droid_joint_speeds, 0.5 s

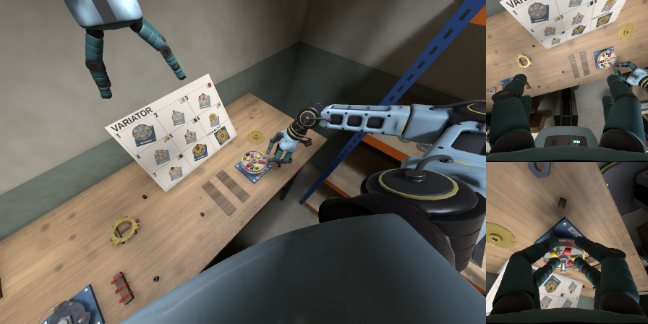R joints 53 88 -76 117 -87 54 48, 397 -315 91, 15 33 -93, -91 41 0, 22, tips 18 -19 131, 19 19 131, -19 19 131, -19 -19 131. L joints 137 1 -115 59 -39 98 -39, 472 -4 454, 0 0 -100, 0 -100 0, 112, tips 19 66 131, 19 -66 131, -19 -66 131, -19 66 131. Torso joints 782. Base. Camera 116 -34 620, 49 -25 -83, -45 -89 0

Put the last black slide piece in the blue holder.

[-0.10, 0.01, -0.06, -0.02, -0.21, -0.20, 0.41, 0.80, 0.000, 0.000, 0.000, 0.000, 0.000, 0.000, 0.000, 0.000, 0.000, 0.000, 0.000, 0.000, 0.00, 0.00, 0.00, 0.00, 0.00, 0.00, 0.00, 0.00, 0.000, 0.000, 0.000, 0.000, 0.000, 0.000, 0.000, 0.000, 0.000, 0.000, 0.000, 0.000, 0.000, 0.000, 0.000, 0.000]
